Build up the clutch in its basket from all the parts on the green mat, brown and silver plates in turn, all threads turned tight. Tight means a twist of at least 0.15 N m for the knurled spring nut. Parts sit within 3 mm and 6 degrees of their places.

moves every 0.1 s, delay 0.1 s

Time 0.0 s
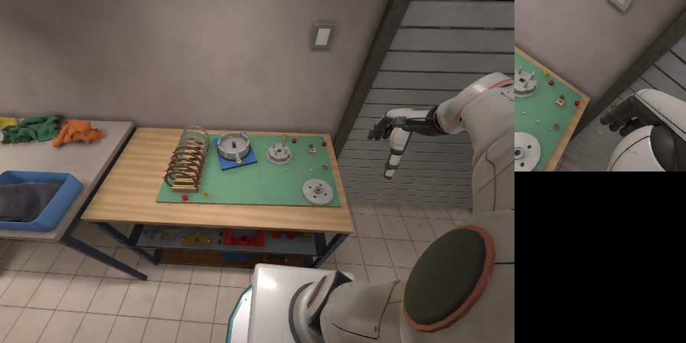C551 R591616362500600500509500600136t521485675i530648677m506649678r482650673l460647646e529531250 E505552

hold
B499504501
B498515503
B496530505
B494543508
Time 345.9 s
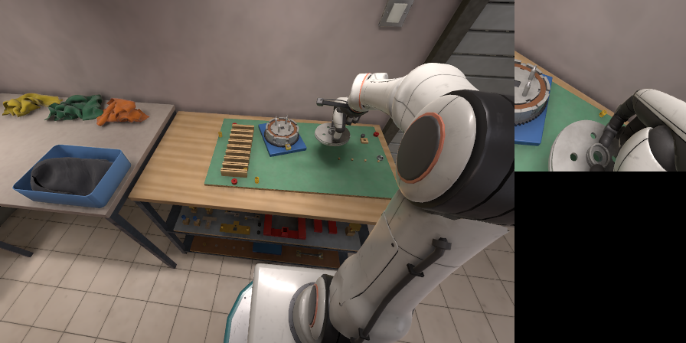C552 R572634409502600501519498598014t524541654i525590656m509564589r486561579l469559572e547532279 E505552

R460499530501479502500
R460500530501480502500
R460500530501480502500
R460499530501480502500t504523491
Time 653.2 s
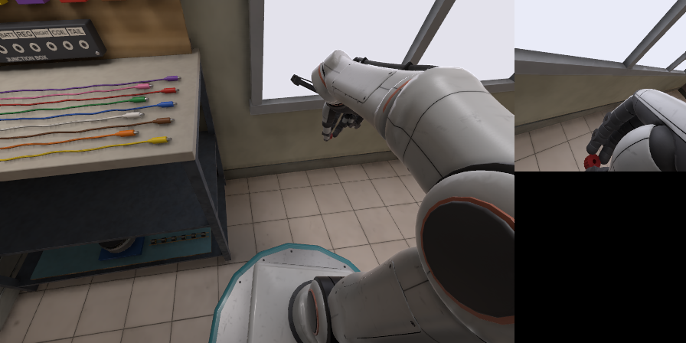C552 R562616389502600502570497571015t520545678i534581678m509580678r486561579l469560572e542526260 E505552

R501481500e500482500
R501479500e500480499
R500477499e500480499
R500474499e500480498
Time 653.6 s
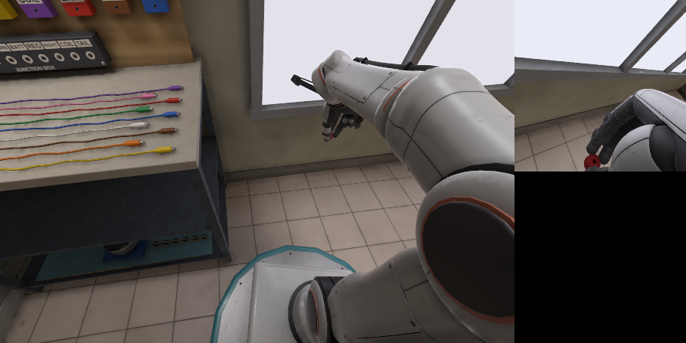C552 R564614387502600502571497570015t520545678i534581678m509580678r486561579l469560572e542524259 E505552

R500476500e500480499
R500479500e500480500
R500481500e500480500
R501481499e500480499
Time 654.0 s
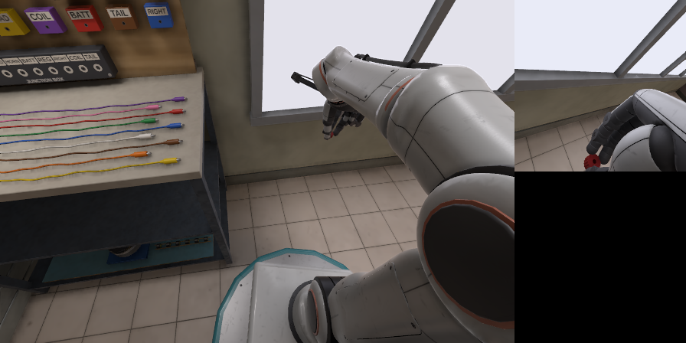C552 R566614392502600502571497571015t520545678i534581678m509580678r486561579l469560572e546525263 E505552

R501480499e500480499
R500480500e500480500
R500480500e500480500
R500480499e500480499
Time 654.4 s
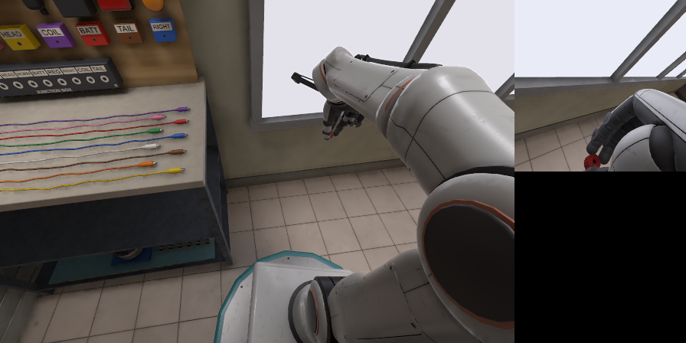C552 R565618390502600502571497570015t520545678i534581678m509580678r486561579l469560572e543529261 E505552

R500480499e500480499
R500479500e500480499
R500480500e500480500
R501480500e500480500
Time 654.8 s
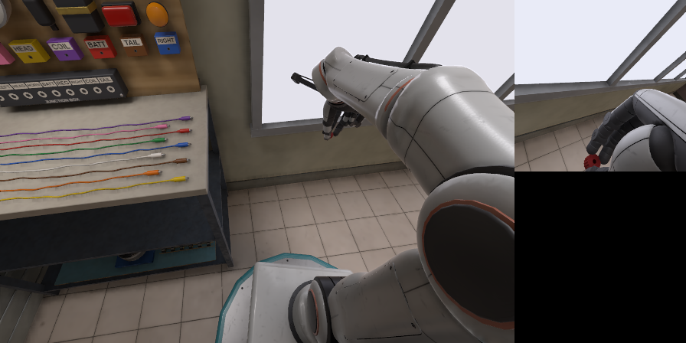C552 R564616387502600502570497571015t520545678i534581678m509580678r486561579l469560572e544527258 E505552

R501481499e500480500
R500480499t501516496m500492496e500480499
R500480500e500480499
R500480500e500480500
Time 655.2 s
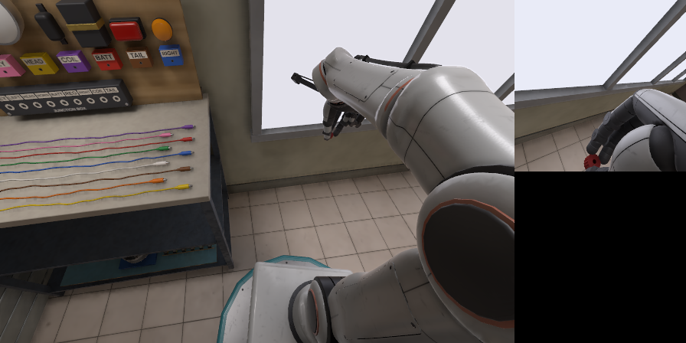C552 R558617386502600502571497570015t520545678i534581678m509579678r486561579l469560572e536528257 E505552

R500479499e500480499
R500479499e500480499
R501480500e500480499
R501481500e500480500
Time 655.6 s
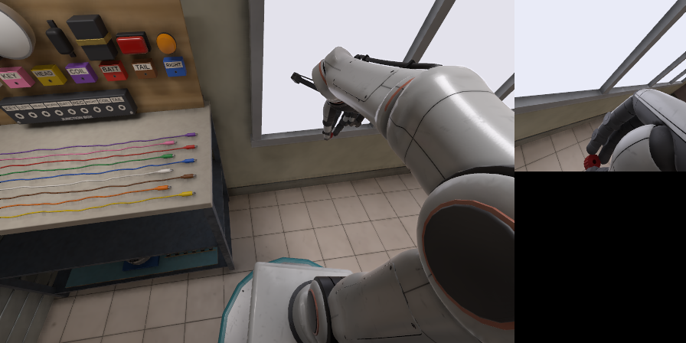C552 R562616388502600502571497571015t520544678i534581678m509579678r486561579l469560572e541527258 E505552

R500479499e500480499
R500479499e500480499
R500479500e500480499
R501481500e500480500
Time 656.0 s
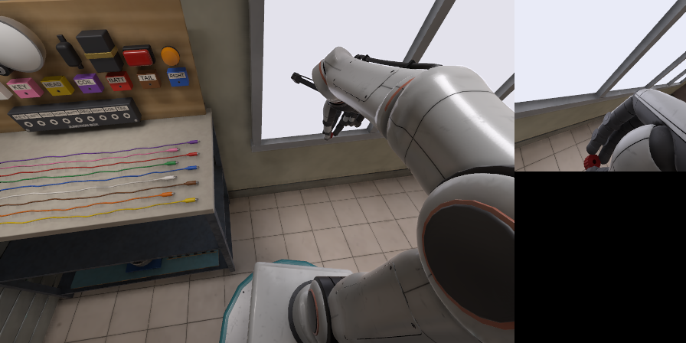C552 R563614383502600502569497572015t520544678i534581678m509579678r486561579l469560572e545526254 E505552

R500480500e500480500
R500481499e500480499
R500479499e500480499
R501479499e500480499
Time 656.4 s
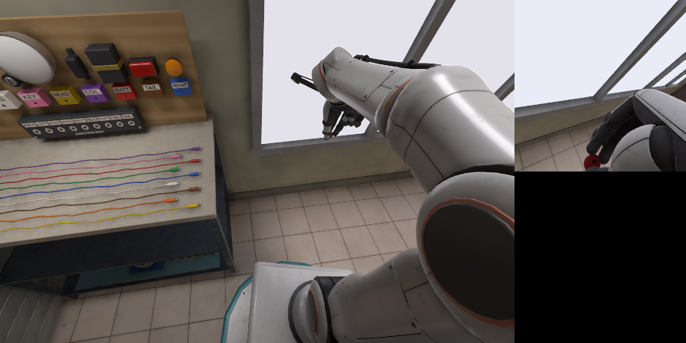C551 R566614389502600502571497570015t520544678i534581678m509579678r486561579l469560572e544525260 E505552

R501480500e500480499
R500479500e500480499
R500480499e500480499
R500480499e500480499
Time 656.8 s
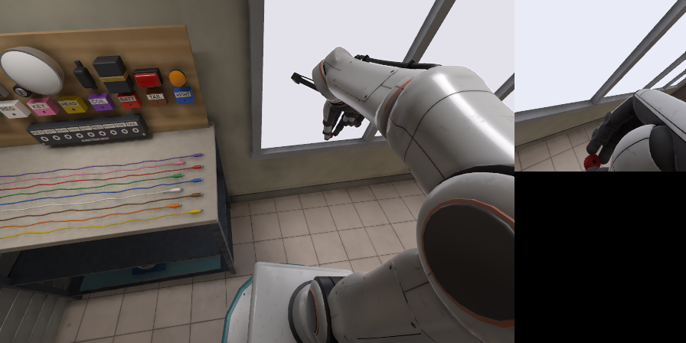C552 R564615387502600502572497570015t520544678i534581678m509579678r486561579l469560572e542526258 E505552

R501480500e500480500
R500481500e500480500
R500484499e500480500
R500487499e500482500
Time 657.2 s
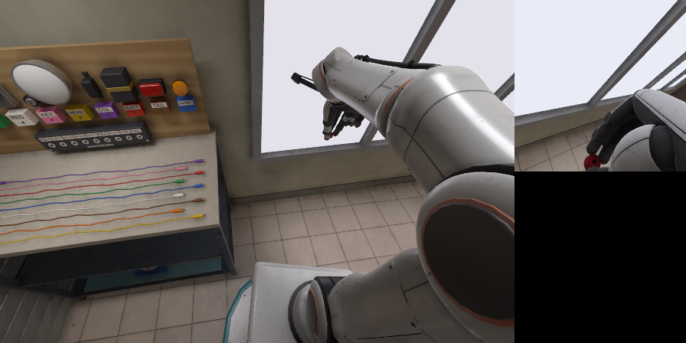C552 R563616387502600502571497570015t520544678i534581678m509579678r486561579l469560572e541527258 E505552

R501491499e500488500
R501494500e500494500
hold
hold
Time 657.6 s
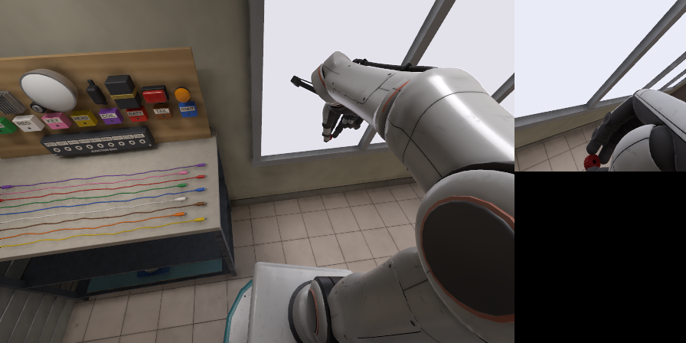C552 R567620384502600502572497570015t520544678i534581678m509579678r486561579l469560572e544530256 E505552

hold
hold
B497500501
R500499499 B493501502
B489502503
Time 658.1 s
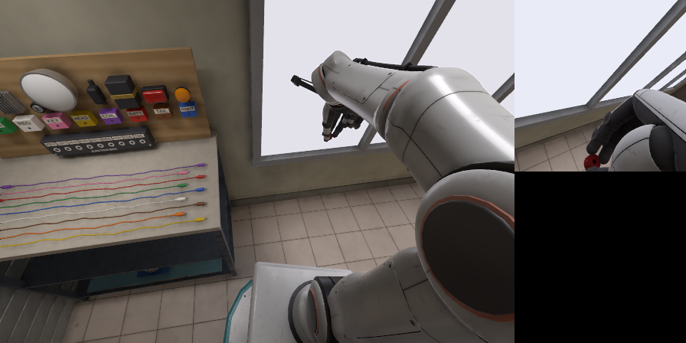C552 R566620384502600502572497570015t520544678i534581678m509579678r486561579l469560572e544530254 E505552

B485503504
B481503505
B478503505
B475504506
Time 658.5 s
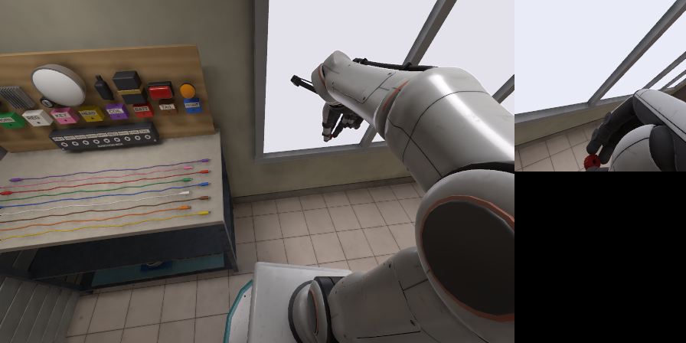C552 R566623385502600502571497570015t520544678i534581678m509579678r486561579l469560572e544533255 E505552

B472505507
B469505508
B465505509
B462506510
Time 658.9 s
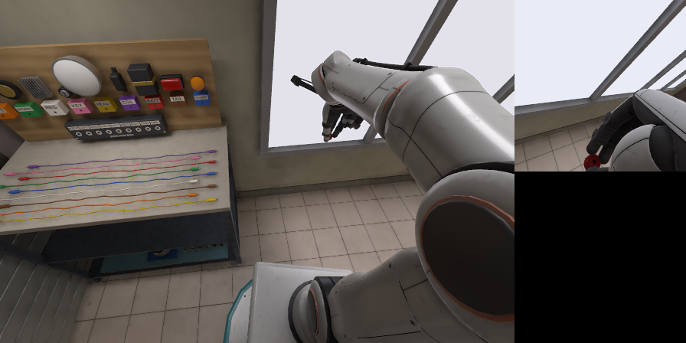C552 R563620384502600502571497571015t520544678i534581678m509579678r486561579l469560572e542530255 E505552

B459506511
B457507512
B454507512
B450508513
